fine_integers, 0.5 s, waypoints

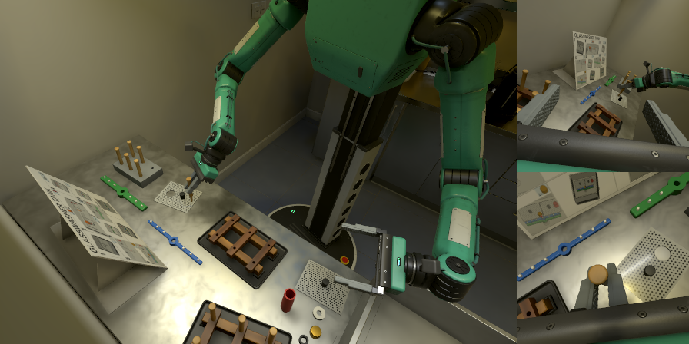R 587 -166 137, 62 -11 -77, -17 -99 0, 12. L 466 361 317, 57 -82 -11, -77 -57 29, 110. Base. Camera 844 482 848, -49 -55 -68, -79 61 7
58673,-16618,13677,28974,-2482,10329,1225,46639,36130,31679,17813,-6166,13686,11000,0,0,0

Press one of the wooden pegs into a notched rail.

56026,2300,13797,30048,2233,10617,0,46650,36170,31664,17810,-6174,13696,11000,-2,0,-1
